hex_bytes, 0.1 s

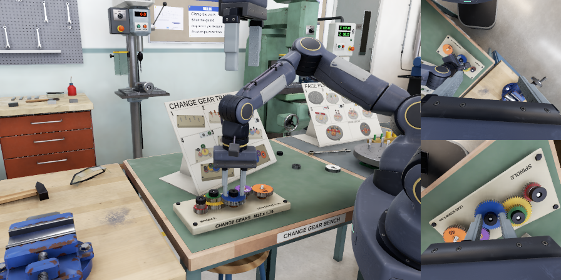R 66 382 798, 0 100 0, -100 0 1, 33. L 61 32 601, 0 100 0, -42 0 -91, 110. Base. Camera 449, 0 29 96, 100 -1 0

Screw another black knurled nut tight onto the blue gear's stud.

8018037FC7FF800559B24800800800800800800000800800800
